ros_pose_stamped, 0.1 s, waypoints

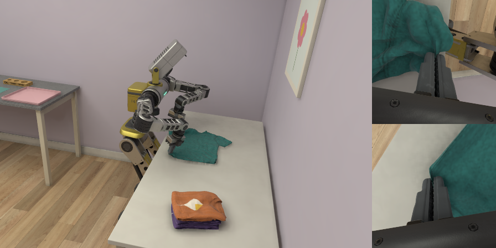R 229 -272 813, -28 7 -96, 60 79 -12, 3. L 176 26 842, -23 5 -97, -95 19 24, 2. Base. Camera 530 -1844 1735, -13 90 -41, 98 18 8
right_pose: {position: {x: 0.2285, y: -0.2719, z: 0.8131}, orientation: {x: -0.324, y: -0.935, z: 0.013, w: 0.147}}
right_gripper: {position: 0.0027}
left_pose: {position: {x: 0.1761, y: 0.0259, z: 0.8417}, orientation: {x: 0.630, y: -0.767, z: -0.094, w: 0.075}}
left_gripper: {position: 0.0021}
base: {forward: 0.0000, left: 0.0000, turn_left: 0.000}

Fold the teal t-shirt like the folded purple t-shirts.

right_pose: {position: {x: 0.2309, y: -0.2716, z: 0.8173}, orientation: {x: -0.301, y: -0.942, z: 0.012, w: 0.150}}
right_gripper: {position: 0.0017}
left_pose: {position: {x: 0.1801, y: 0.0264, z: 0.8539}, orientation: {x: 0.615, y: -0.780, z: -0.091, w: 0.070}}
left_gripper: {position: 0.0017}
base: {forward: -0.0001, left: 0.0000, turn_left: 0.000}
